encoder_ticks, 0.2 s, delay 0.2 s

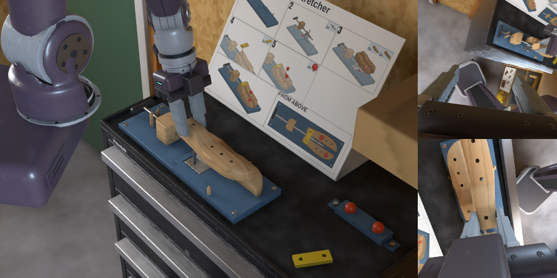R joints 28 0 69 97 -38 22 139, 259 -352 115, -15 -18 -97, -76 65 0, 31. L joints -18 3 5 132 43 32 131, 336 13 324, 11 -42 -90, -54 -79 30, 94. Torso joints 939. Base. Camera -737 -585 917, 76 15 -63, 19 -98 -1
2368,2047,2830,3148,1618,2293,3626,31,1843,2081,2110,3553,2540,2417,3538,94,939,0,0,2048

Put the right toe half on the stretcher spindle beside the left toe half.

2361,2057,2862,3117,1595,2291,3664,0,1843,2081,2110,3554,2541,2417,3538,94,939,0,0,2048
